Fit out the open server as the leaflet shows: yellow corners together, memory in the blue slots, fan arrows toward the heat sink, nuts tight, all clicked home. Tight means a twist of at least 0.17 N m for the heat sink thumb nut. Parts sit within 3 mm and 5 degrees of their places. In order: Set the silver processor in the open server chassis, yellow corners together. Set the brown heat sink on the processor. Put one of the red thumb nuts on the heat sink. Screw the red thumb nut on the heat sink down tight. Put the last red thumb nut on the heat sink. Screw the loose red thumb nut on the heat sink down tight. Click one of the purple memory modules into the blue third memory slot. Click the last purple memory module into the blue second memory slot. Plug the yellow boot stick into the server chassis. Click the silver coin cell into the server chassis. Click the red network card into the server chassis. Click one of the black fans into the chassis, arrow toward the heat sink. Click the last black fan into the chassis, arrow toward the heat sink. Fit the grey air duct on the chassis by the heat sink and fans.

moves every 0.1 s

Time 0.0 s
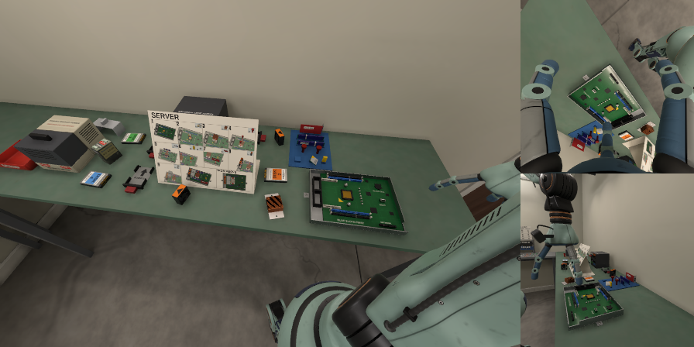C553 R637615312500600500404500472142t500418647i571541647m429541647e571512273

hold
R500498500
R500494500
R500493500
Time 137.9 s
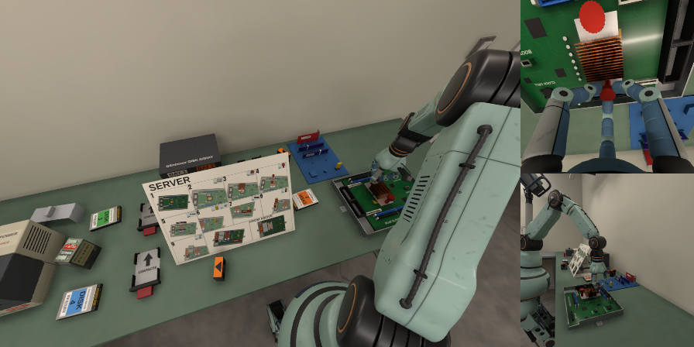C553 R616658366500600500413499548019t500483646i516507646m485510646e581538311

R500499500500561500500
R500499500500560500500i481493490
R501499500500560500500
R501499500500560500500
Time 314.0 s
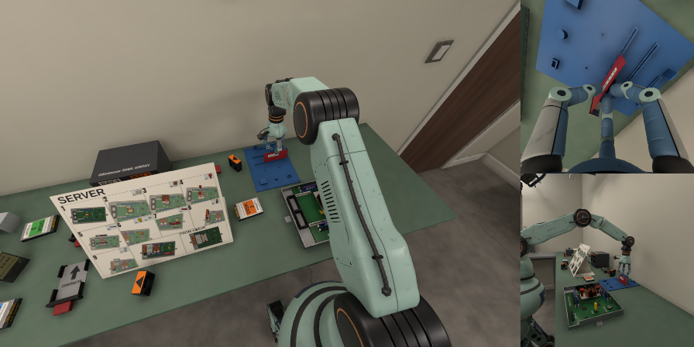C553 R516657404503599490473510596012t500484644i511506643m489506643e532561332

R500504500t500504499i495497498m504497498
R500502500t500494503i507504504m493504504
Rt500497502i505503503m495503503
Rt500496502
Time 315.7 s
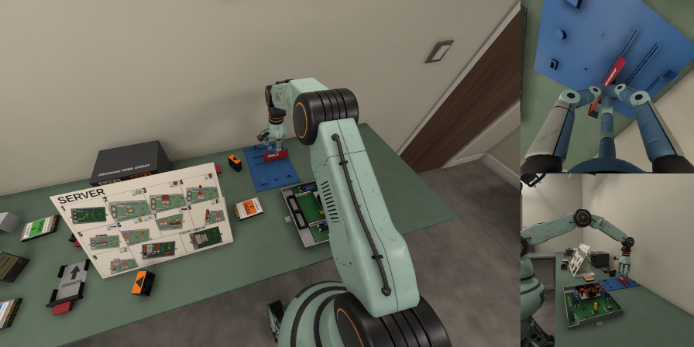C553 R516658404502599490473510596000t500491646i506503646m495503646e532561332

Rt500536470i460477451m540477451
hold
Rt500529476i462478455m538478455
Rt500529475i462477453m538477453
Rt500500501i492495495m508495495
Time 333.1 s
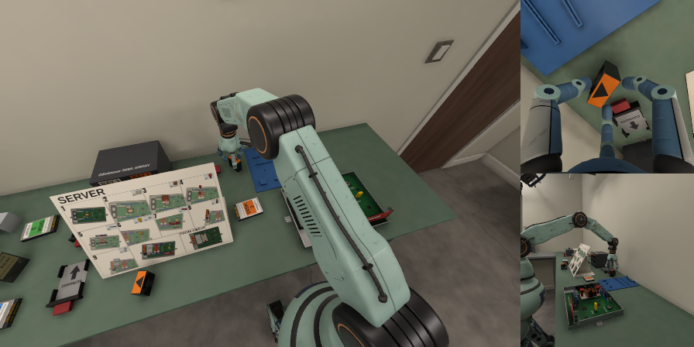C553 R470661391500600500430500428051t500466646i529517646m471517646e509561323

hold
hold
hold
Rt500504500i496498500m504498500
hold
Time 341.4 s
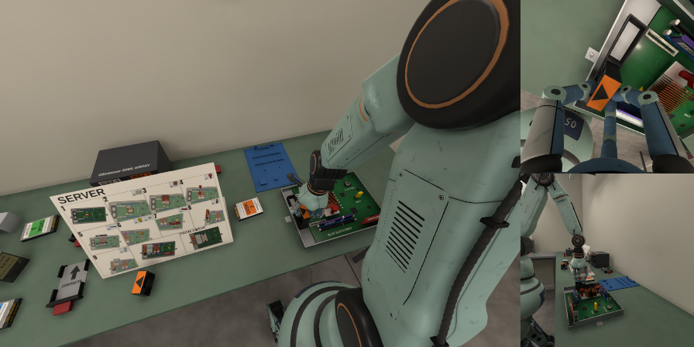C553 R540656327496600499596504528015t500475646i505510641m495510642e545516288

R500502499500500501500
R500502499
hold
hold
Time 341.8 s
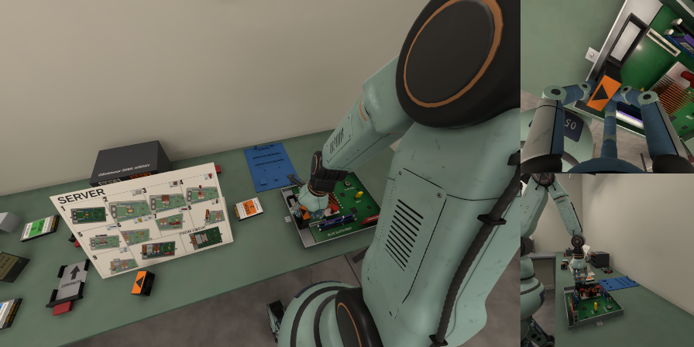C553 R540657327496600499596504528015t500475646i505510641m495510642e545516289

R500502500
R500504499
R500505499
R500506499
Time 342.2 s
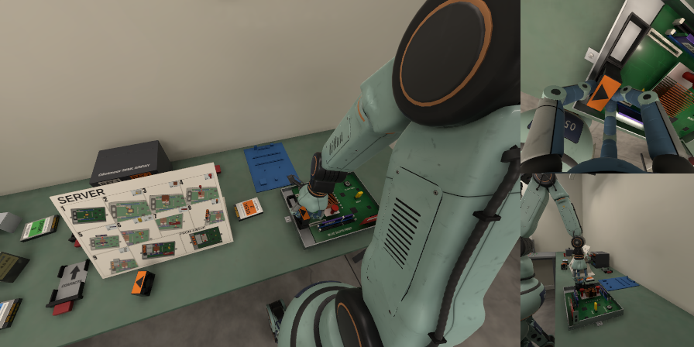C553 R540658327496600499596504528015t500475646i505510641m495510642e545517290

R500506499
R500505499
R500505499
R500506499
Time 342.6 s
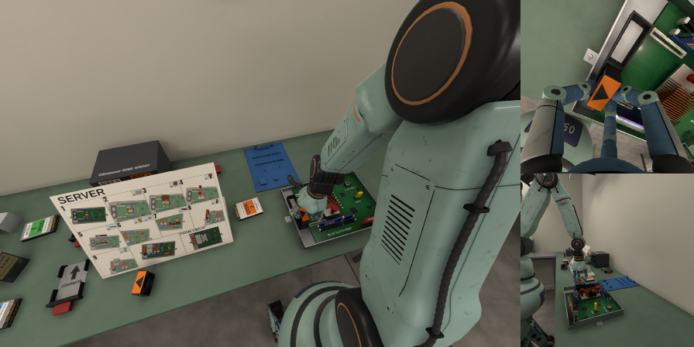C553 R540660327496600499596504528015t500475646i505510641m495510642e545518293

R500506499
R500505499
R500507499
R500509499
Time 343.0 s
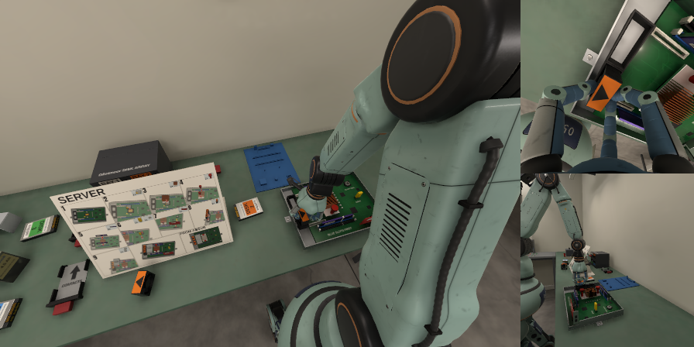C553 R540662327495600500596505528015t500475645i505510641m495510642e544519294

R500511499
R500512499
hold
Rm522480479
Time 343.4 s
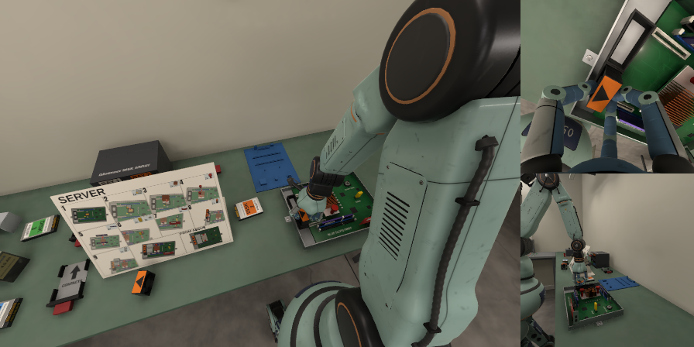C553 R540662327495600500596505527015t500476645i505510641m495510641e545519295

R500508499
R500505499
R500503499
R501501499
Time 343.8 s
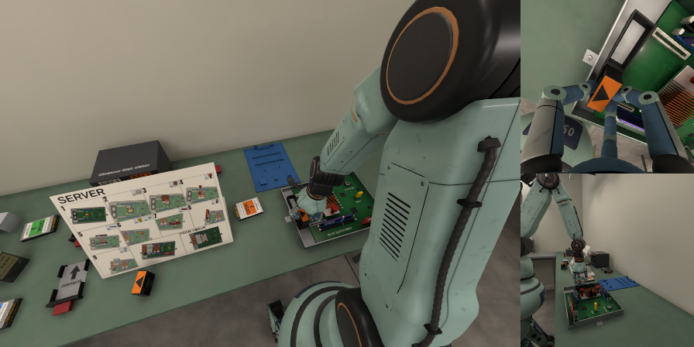C553 R540662327495600499596505527015t500476645i505511641m495511642e545519294

R501500499
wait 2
Rt500516493i489489491m512489490
Rt500501500i499500500m501500500
Rt500498500i502501500m498501500
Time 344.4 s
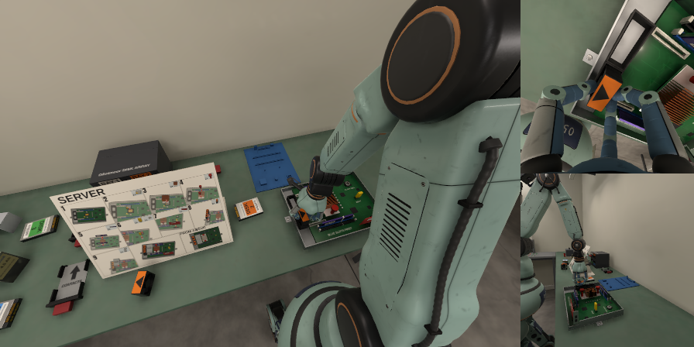C553 R540662327495600499596505527018t500474646i506511642m494511642e545519294

Rt500496500i503502500m497502500
Rt500490500i514506502m485506502
Rt500488501i517506504m483506503
Rt500493501i517504504m483504503
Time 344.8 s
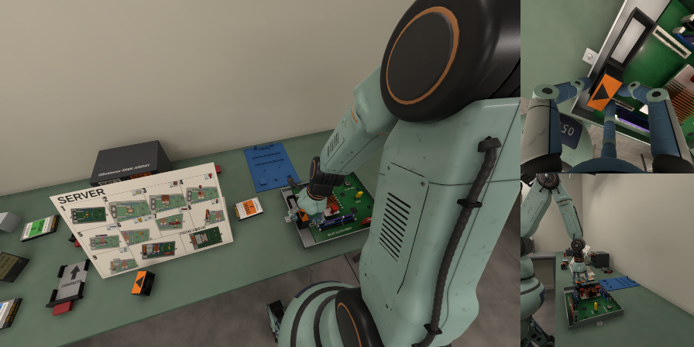C553 R540662326496600499596504528042t500463646i519516644m481516645e545519294

Rt500501501i511502503m489502502
Ri507500501m493500501
Ri504500501m496500501
R500493500
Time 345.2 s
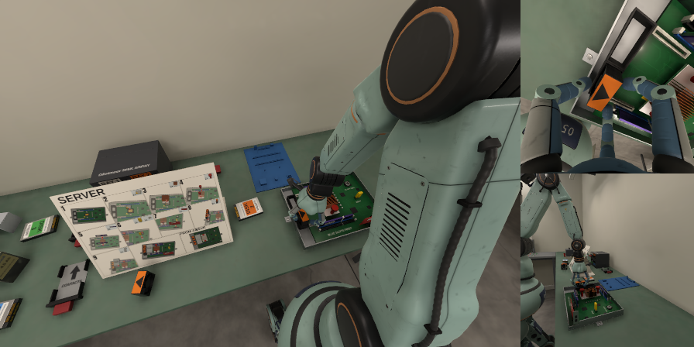C553 R540662326496600499596504528050t500466647i528517646m472517646e545519294

R500480500
R495468499500497500500
R487461497500492500500m499500500
R475465494500482499500
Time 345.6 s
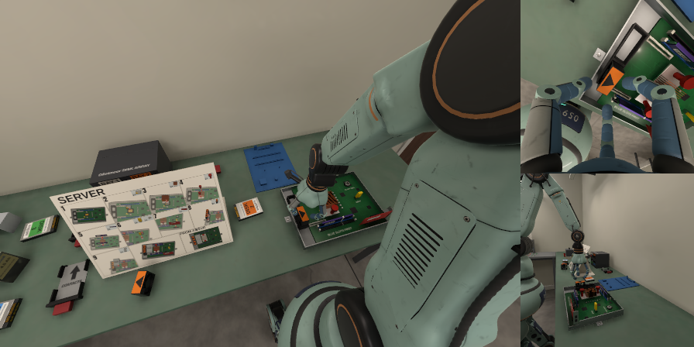C553 R537650326496600499594504533051t500466647i529517647m471517646e545513281

R461481491500470499500
R452493490500462499500
R448497489500459500500
R447498487500459500500
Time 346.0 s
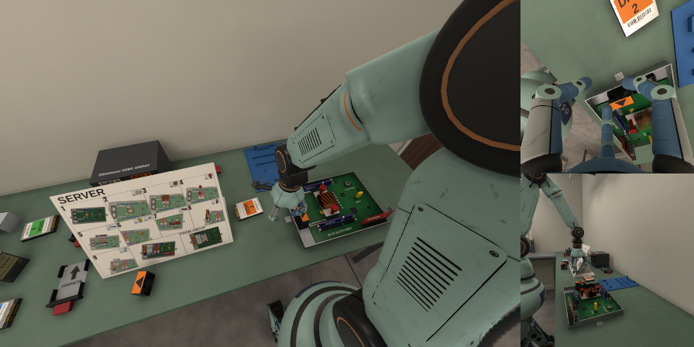C553 R516644321499600498560502580051t500466647i529517647m471517646e541511275

R446499486500459500500
R447499486500459500500
R447499486500459501500
R447499484500459501500
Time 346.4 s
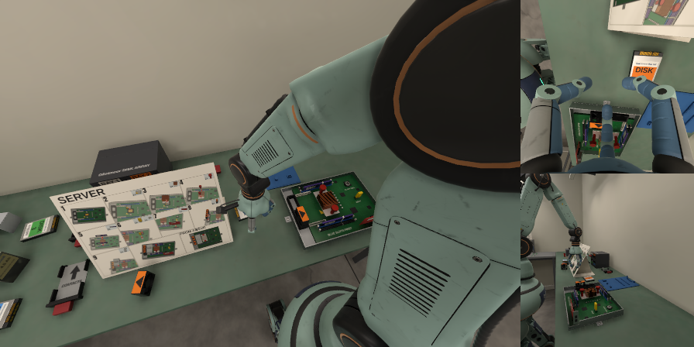C553 R493643314500600499503501600051t500466647i529517647m471517646e533513276

R448500482500460501500
R447500480500462501500
R444501478500466501500
R443501476500470501500
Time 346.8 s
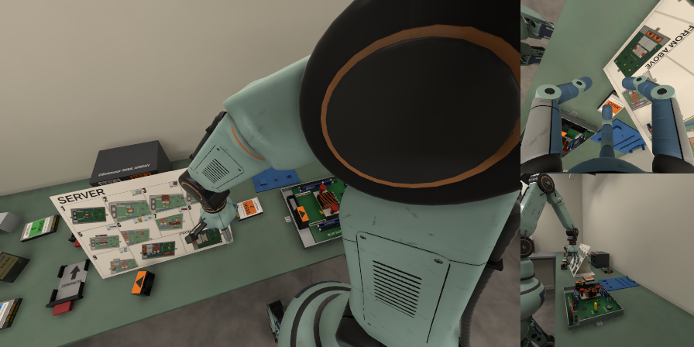C553 R470643305501600500451500587051t500466647i529517647m471517646e522515276

R443501474499472501500
R444501473499472501500
R445502471499472501500
R445502470499471501500
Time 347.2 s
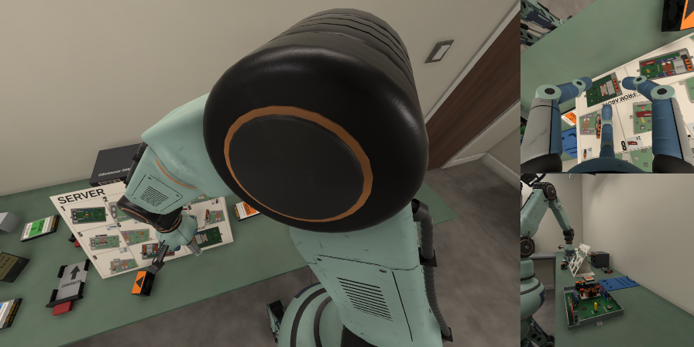C553 R449643295501600500423501564051t500466647i529517647m471517646e509521274

R446502471500472501500
R446501471500472501500
R446501471499472501500
R448505471499472501500
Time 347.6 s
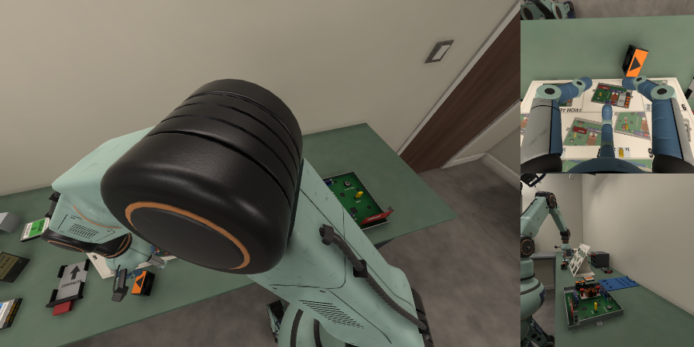C553 R423643280501600500402501521051t500466647i529517647m471517646e494529270

R451510473500473501500
R462516479500480501500
R480523489500490501500
R493520497
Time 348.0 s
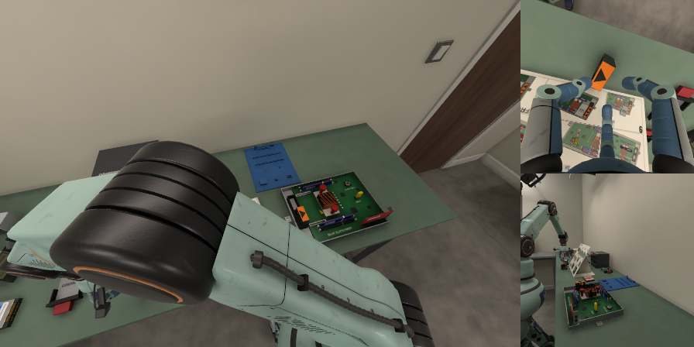C553 R410650273501600500400501497051t500466647i529517647m471517646e482539266

R499509500
hold
hold
R500500500
R501502500
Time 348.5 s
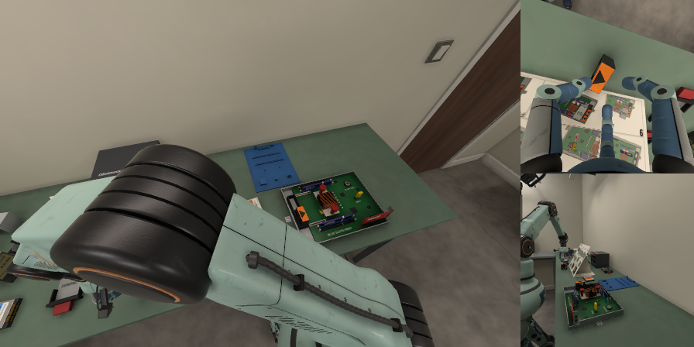C553 R410652273500600500400500497051t500466647i529517647m471517646e481540266

R504504499
R505507498
R503509499
R501512500
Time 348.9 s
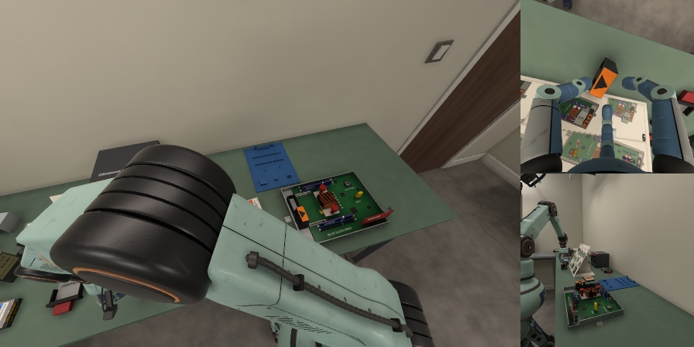C553 R411655272500600500400500497051t500466647i529517647m471517646e480540266

R500513500
R500513500
R500513500
R500511500
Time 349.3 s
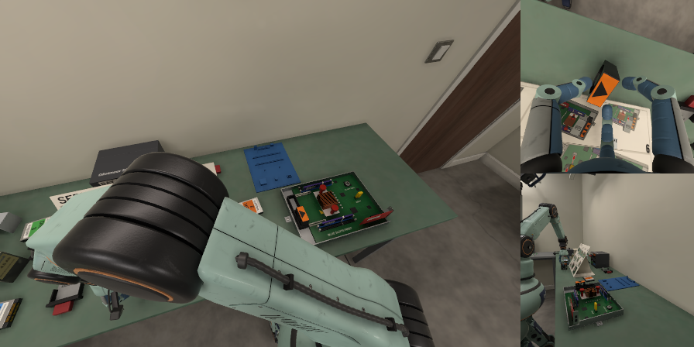C553 R411661272500600500400500497051t500466647i529517647m471517646e478543267

hold
hold
R500500500
hold
Rt500505500i496497500m504498500
